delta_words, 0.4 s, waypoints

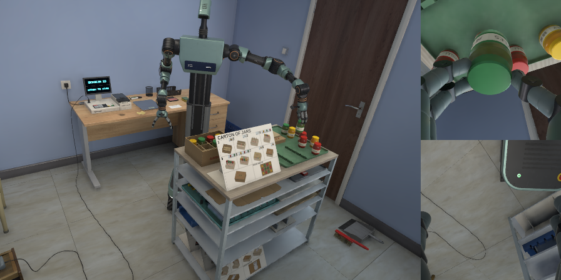R -316 949 2083, 1 100 0, 100 -1 5, 126, tips 0 -75 146, 12 74 147, -12 74 147. L 701 689 1793, 21 98 3, -14 -1 99, 38, tips 0 28 145, 12 -28 146, -12 -28 146. Base. Camera 1751, 4 45 89, 100 -9 0

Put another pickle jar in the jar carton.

R left 1i500500500m500500500 L left 122 up 1 near 55 cw 24 close 15t500478492i500518494m500518495
